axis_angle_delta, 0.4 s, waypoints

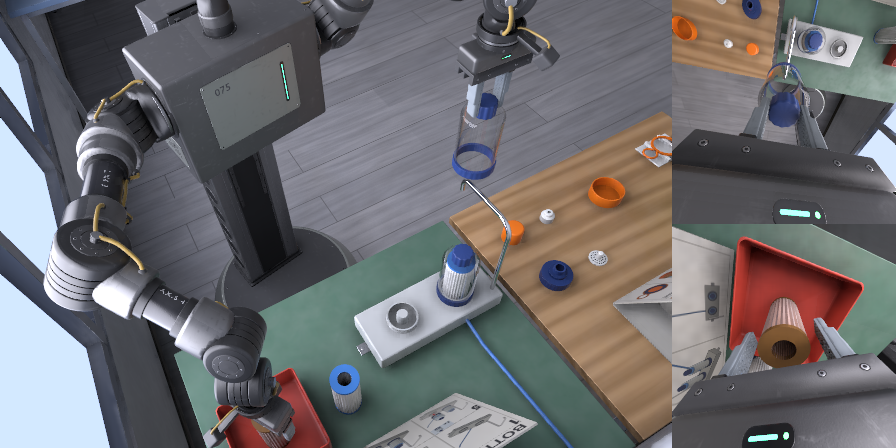R 610 -341 101, 0 0 -100, -93 -36 0, 80. L 542 229 469, 0 0 -100, -22 -98 0, 38. Camera 947 -356 1056, -51 32 -80, 62 78 -8

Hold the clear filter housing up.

right position: 0.1 0.4 3.4; rotation: -0.05 -0.98 0.20 0.1
left position: 0.0 0.0 0.1; gripper: 0.0
